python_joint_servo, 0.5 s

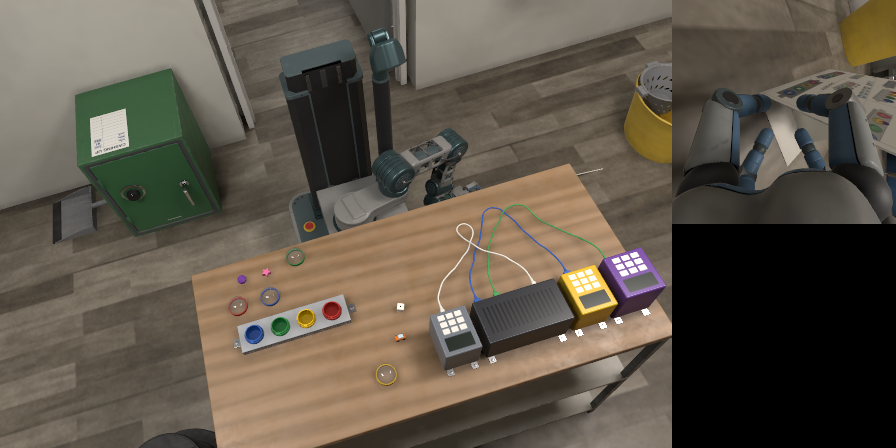R joints -102 -7 96 106 13 -77 92, -79 544 105, -22 79 -58, 91 39 17, 52, tips 0 -36 158, 36 0 158, 0 36 158, -35 0 158. Torso joints 85. Base. Camera 1169 -155 2186, -53 4 -84, 26 96 -12
arm.servo_j([-1.784, -0.128, 1.677, 1.855, 0.228, -1.339, 1.614])
arm.gripper.move(0.052)
arm.move_thumb(0.000, -0.036, 0.158)
arm.move_index(0.036, 0.000, 0.158)
arm.move_middle(0.000, 0.036, 0.158)
arm.move_ring(-0.035, 0.000, 0.158)
torso.move(0.085)
base.move(0.000, 0.000, 0.000)

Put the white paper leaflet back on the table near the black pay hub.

arm.servo_j([-1.572, -0.351, 1.638, 1.667, 0.154, -1.113, 1.540])
arm.move_thumb(0.000, -0.036, 0.157)
arm.move_index(0.036, 0.000, 0.157)
arm.move_middle(0.000, 0.035, 0.157)
arm.move_ring(-0.035, 0.000, 0.157)
